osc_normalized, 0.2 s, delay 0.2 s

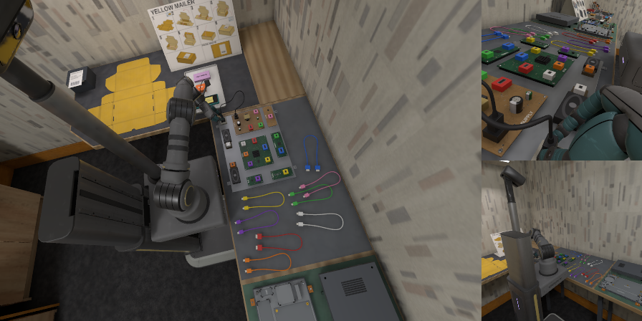R 245 390 40, 57 -5 -82, -3 -100 4, 3, tips 13 26 104, 14 46 105, 6 37 53. Base. Camera 307 -238 903, -2 41 -91, 97 -22 -12

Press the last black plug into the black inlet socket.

[0.000, 0.000, 0.000, 0.000, 0.000, 0.000, 1.00, 0.000, 0.000, 0.000, 0.000, 0.000, 0.000, 0.000, 0.000, 0.000, 0.000, 0.000, 0.000]
